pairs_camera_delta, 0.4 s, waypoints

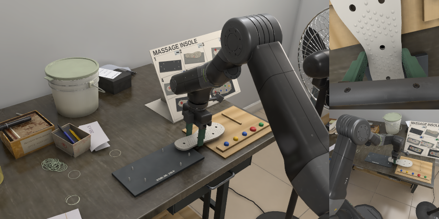R 107 101 1191, -3 87 48, 52 43 -74, 58. Base. Camera 1473, 0 -86 -51

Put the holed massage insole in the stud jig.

position x=-20 y=-33 z=-41 rotation rx=+0.2 ry=+0.4 rz=+0.1 grip=-10 | base forward=+0 left=+0 turn_left=+0.0
